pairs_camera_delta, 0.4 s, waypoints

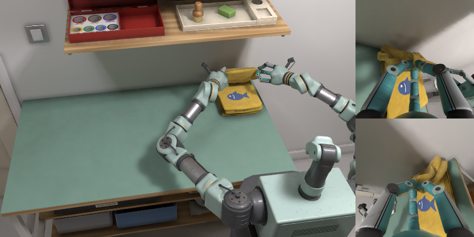R 387 -227 1704, -60 -33 73, 19 82 53, 4, tips 0 -5 147, 2 10 145, -14 4 144. L 208 -207 1683, 36 -42 83, 35 -76 -54, 2, tips 0 9 147, 6 -6 148, -8 -6 142. Base. Camera 1993, 1 -71 -70

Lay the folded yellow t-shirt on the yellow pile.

R: position x=+7 y=+98 z=-5 rotation rx=-5.8 ry=-2.2 rz=-2.0 grip=+22 thumb thumb_x=+0 thumb_y=+26 thumb_z=-19 index index_x=-24 index_y=-23 index_z=-25 middle middle_x=+28 middle_y=-12 middle_z=-19 | L: position x=+6 y=+100 z=-6 rotation rx=-5.8 ry=+3.5 rz=+0.9 grip=+23 thumb thumb_x=+0 thumb_y=-27 thumb_z=-18 index index_x=-32 index_y=+21 index_z=-29 middle middle_x=+21 middle_y=+13 middle_z=-16 | base forward=+0 left=+0 turn_left=+0.0
